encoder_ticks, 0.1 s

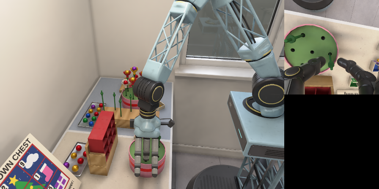R joints 14 33 47 123 -34 34 -43, 545 245 134, 0 11 -99, -13 99 11, 27, tips 0 -27 176, 30 123 159, 0 24 178, -30 124 157. Torso joints 484. Base. Camera 473 820 786, 13 -83 -54, -99 -16 0
2213,2427,2578,3450,1666,2436,1560,27,0,-27,176,30,123,159,0,24,178,-30,124,157,484,0,0,2048

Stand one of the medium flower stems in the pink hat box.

2253,2393,2626,3439,1712,2481,1523,28,0,-27,176,30,125,156,0,24,177,-30,124,157,485,0,0,2048
